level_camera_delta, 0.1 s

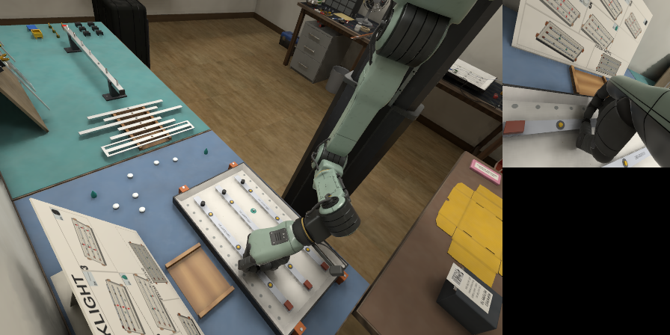R 169 650 278, -5 100 -1, -99 -5 -14, 1, tips 22 40 129, 25 68 131, 8 52 80, -13 50 71. Base. Camera 1469, 17 70 69, 97 -23 0

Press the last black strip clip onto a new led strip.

R500503500500500500499t501503499i501496498m500501498r500501499 B500500500
